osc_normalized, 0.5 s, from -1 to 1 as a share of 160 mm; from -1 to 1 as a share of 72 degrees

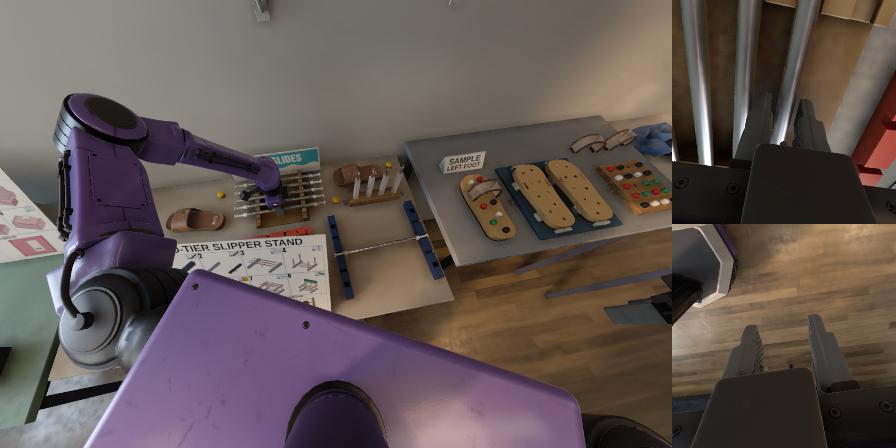R 301 -459 332, 0 0 -100, 50 -87 0, 42. L 459 342 31, 0 0 -100, -89 -46 0, 23. Base. Head 17 63. Camera 111 19 748, 43 13 -89, 30 -96 0

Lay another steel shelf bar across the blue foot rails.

[0.000, 0.000, 0.000, 0.000, 0.000, 0.000, 0.11, 0.001, 0.000, 0.004, 0.000, 0.000, 0.000, 1.00, 0.000, 0.000, 0.000, 0.000, 0.000]
